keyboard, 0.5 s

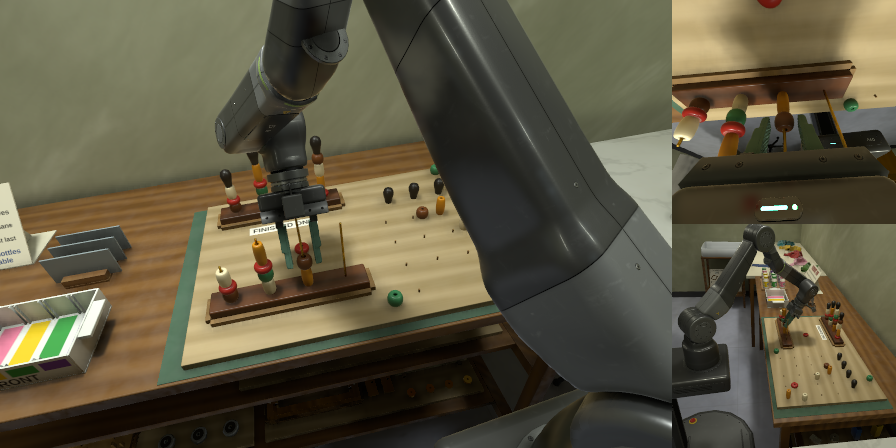R -95 429 460, 9 87 -49, 98 0 19, 39. Base. Camera 533, -6 61 79, 100 9 0

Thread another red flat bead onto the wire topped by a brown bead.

> a4 r20 w23 q4 z7
